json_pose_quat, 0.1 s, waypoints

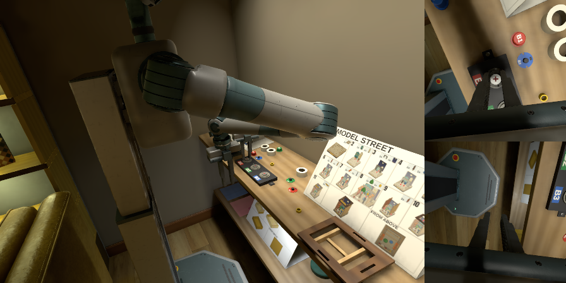R 247 2 93, 0 0 -100, 100 0 0, 24. L 439 246 37, 1 13 -99, 99 -13 0, 23. Base. Camera 21 -786 652, 21 89 -41, 95 -29 -14
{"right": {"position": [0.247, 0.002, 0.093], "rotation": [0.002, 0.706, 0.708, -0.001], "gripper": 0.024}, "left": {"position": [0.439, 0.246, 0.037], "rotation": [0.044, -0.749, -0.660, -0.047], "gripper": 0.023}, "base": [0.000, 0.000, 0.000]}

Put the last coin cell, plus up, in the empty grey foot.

{"right": {"position": [0.248, 0.002, 0.093], "rotation": [0.000, 0.705, 0.709, 0.000]}, "left": {"position": [0.439, 0.246, 0.036], "rotation": [0.038, -0.749, -0.660, -0.046], "gripper": 0.039}, "base": [0.000, -0.001, 0.000]}
